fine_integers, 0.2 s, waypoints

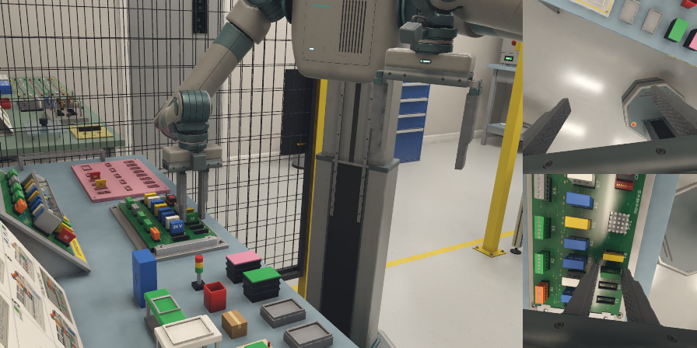R 496 -173 48, 0 -1 -100, -86 50 -1, 36. L 542 335 298, 0 0 -100, 0 -100 0, 128. Base. Camera 1381 531 514, -82 -48 -30, -52 86 4
49574,-17277,4766,15643,-27227,143,3596,54208,33510,29824,31398,11,-31,12800,0,0,0

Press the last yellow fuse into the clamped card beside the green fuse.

49413,-18066,6890,15641,-27220,106,4296,54210,33493,29826,31401,10,-41,12800,4,-16,-1
